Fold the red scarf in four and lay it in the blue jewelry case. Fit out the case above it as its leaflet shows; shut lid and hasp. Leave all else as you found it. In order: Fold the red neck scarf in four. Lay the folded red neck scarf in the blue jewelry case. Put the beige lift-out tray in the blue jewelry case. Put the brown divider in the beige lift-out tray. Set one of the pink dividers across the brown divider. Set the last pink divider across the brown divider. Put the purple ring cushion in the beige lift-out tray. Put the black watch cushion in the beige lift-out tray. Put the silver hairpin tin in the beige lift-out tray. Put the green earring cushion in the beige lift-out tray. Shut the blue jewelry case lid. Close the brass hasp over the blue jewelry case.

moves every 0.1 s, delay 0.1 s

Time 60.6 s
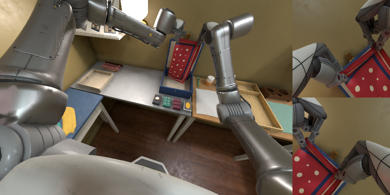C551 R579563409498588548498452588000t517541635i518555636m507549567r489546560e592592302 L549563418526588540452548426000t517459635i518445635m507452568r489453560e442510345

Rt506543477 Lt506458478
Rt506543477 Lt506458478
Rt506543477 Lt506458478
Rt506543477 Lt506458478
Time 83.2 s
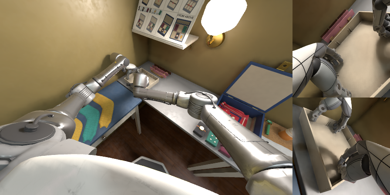C551 R496644391514599508509491599000t521562625i525579635m507562635r489565633e560589310 L469643426494600507417498444077t511494635i525400635m506401635r490399631e414598331

Rr499488496
hold
hold
R505497497 L496495501
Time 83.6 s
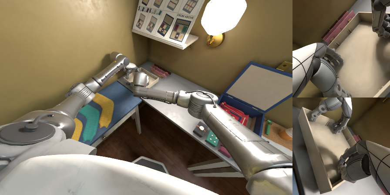C551 R495642391514599508509491599000t521562625i525579635m507562635r488565633e560588311 L469642426494600507417498444081t511498634i525400635m506401635r487403631e414598331

R505493497 L496491501
R506487496 L496486500
R508484494500501500500 L498482497501499501500
R512481489500500500500 L500479491501498501500
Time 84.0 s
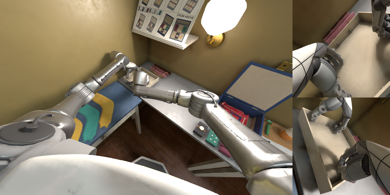C551 R496640391513599508509491599000t521562625i525579635m507562635r488565633e561587311 L470640426494600507417498444082t511498634i525400635m506401635r487403631e413597332

R517479485500499499500e523493501 L503478486500497501500
R522479480500497499500e531493500 L506478479500496500500
R526481476499495499500e538495496 L508479473501494500500
R530483473499493500500e543498492 L510481466500491501500
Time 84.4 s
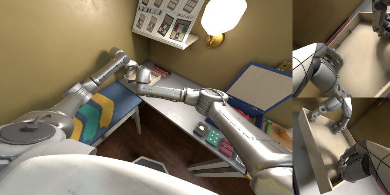C551 R500632386513599509505490599000t521563625i525579635m507562635r488565633e571585311 L473632420493600506420498440082t511499634i525400635m506401635r487403631e410598330

R534484471499491500500e548497489 L512483462500489501500
R538486470499489499500e551495486 L514485458500488501500
R539487470499488499500 L515486456500487501500
R537488472499489499500 L514487458500487501500
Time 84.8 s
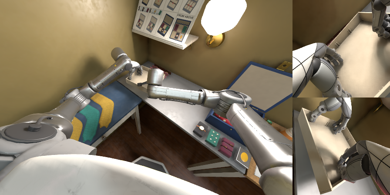C551 R511625375511599511489490599000t521563625i525579635m507562635r488565633e590583307 L479625404492600506430499429082t511499634i525400635m506401635r487403631e407603325

R534490474499490500500 L513489462499488501500
R527492480499493500500 L509492471499491501500
R520495487499496499500 L505494481500495501500
R512497494 L500496491500498501500
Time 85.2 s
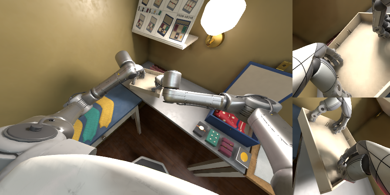C551 R522622366509599512473490596000t521563625i525579635m507562635r488565633e606582300 L485621389492600504443498418082t511499634i525400635m506401635r487403631e409609322

hold
L495499500
hold
hold
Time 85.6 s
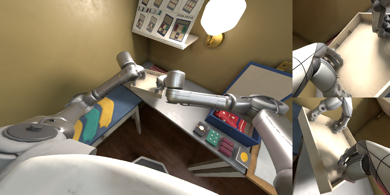C551 R524621364509599512471492595000t521563625i525579635m507562635r488565633e609581299 L487620386492600503445498417082t511498634i525400635m506401635r487403631e410609322

B500500492
B499501478
R507499499 B497502461
B496503447
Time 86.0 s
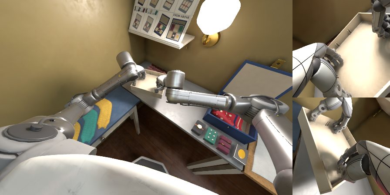C551 R524621364509599511471492595000t521563625i525579635m507562635r488565633e608581300 L487620386492600503445498417082t511498634i525400635m506401635r487403631e409609321

B496504436
B495504430
B495504427
B495504429
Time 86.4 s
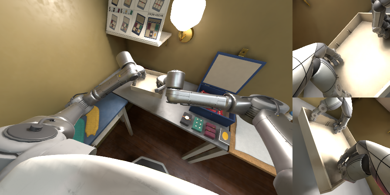C551 R524621364509599511471492595000t521563625i525579635m507562635r488565633e607581302 L487620386492600503445498417082t511498634i525400635m506401635r487403631e408609320

B496504434
B496503443
B497502456
B498501472
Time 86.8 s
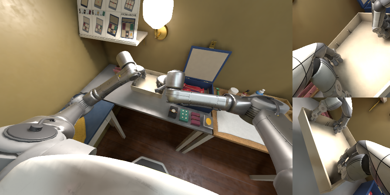C551 R524621364509599512471492595000t521563625i525579635m507562635r488565633e607581301 L487620386491600503445498417082t511498634i525400635m506401635r487403631e409609321

hold
hold
hold
hold
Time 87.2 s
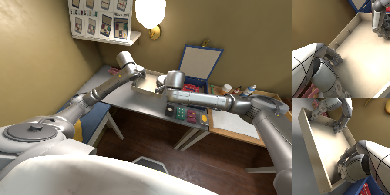C551 R524621364509599512471492595000t521563625i525579635m507562635r488565633e609581299 L487620386491600503445498417082t511498634i525400635m506401635r487403631e410609322

hold
R502499498500500500500 L501499499500500500500
R508499499500501500500 L503498499500500501500
R516498499 L505498499
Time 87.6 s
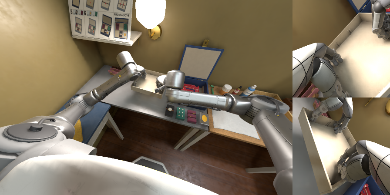C551 R524621364509599511470492595000t521563625i525579635m507562635r488562632e609581299 L487620386492600503445498417084t510501633i525400635m506401635r487405631e411609322

R526498500 L513498499500499502500t501494500r503491500
R535499500501501499500 L522499499500498501500t501492500r504490500
R544500500500500499500 L531498499501497501500t501493500r504490499
R548500500500499500500e533490475 L538498497501497501500t500501500r500497500
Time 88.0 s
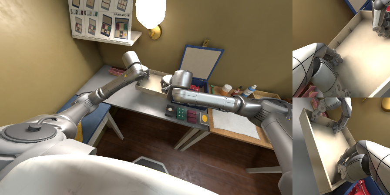C551 R534621364509599512470491595000t521562625i525579635m507562635r488563633e615580295 L495620386491600502446497416074t512491634i525400635m506401635r492395631e417609325

R550499501500498500500e534487473 L541498497501497501500t499506500r495505501
R551499500500498500500e532487472 L542499497501497501500t498511500r494507502
R551500499500499500500e530489470 L542499497501497500500
R550500498500500500500e527488471 L541498496
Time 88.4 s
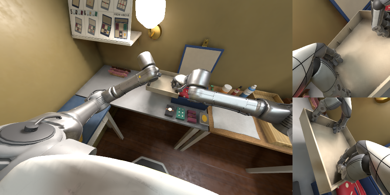C551 R552621365508599512465492593000t521562625i525579635m507562635r488563633e628575284 L513620385489599502450496414076t511493634i525400635m506400635r490397631e432609329

R550499497501500499500e525487471 L540498496501498500500
R550499496 L540499495
R550499494 L540499494
R549499493 L540499494
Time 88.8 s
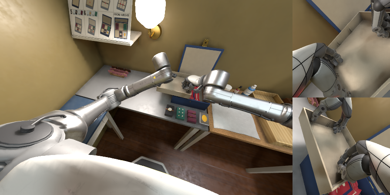C551 R570621364508599513463491593000t521562625i525579635m507562635r488563633e638570273 L531620383490599502452496412078t511494634i525400635m506400635r490399632e447608332

R547499492 L538499494
R546498493499502499500 L536500494500500500500t499505499r497502500e530489502
R543497493 L533499494r497503501e523482507
R539497493498502499500 L530499495499500499500r496504501e516477511
